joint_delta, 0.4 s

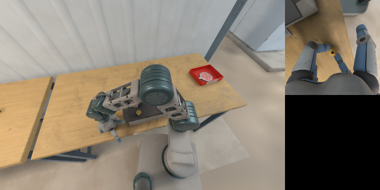R joints -2 -94 28 104 0 48 -39, 185 395 26, 0 0 -100, -70 71 0, 23, tips 0 -22 156, 98 0 156, 0 20 157, -98 0 156. Torso joints 574. Base. Head 7 55. Camera 11 173 685, 56 7 -82, 13 -99 0

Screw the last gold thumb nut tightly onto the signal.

R499507404488500608499485t500509496i500500500m500485493r500500500 B500500500 E500500
